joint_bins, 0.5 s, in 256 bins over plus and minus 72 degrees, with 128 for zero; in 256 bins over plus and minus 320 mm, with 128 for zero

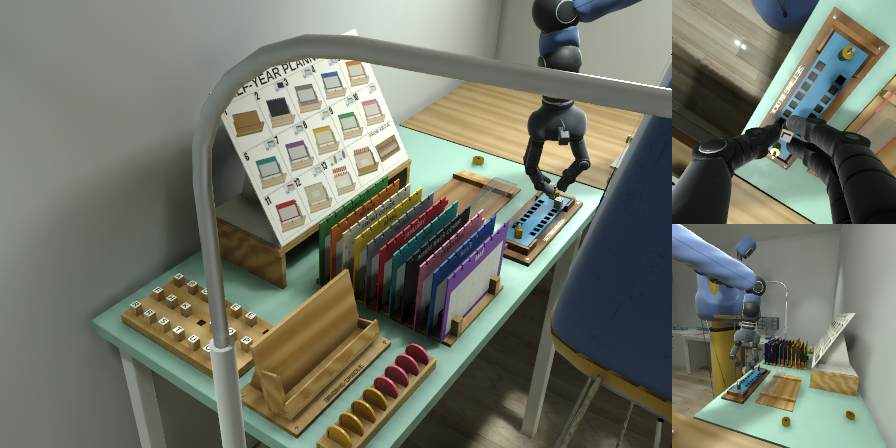R joints 100 74 -124 128 -76 -12 108, 460 -487 99, -10 -8 -99, 82 56 -13, 6, tips 0 -16 176, 15 12 177, -15 14 178. Torso joints 822. Base. Camera -74 765 856, 56 -61 -56, -74 -67 0

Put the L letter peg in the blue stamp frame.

124 129 128 123 132 129 139 0 128 128 128 128 128 128 128 128 128 128 128 128 128
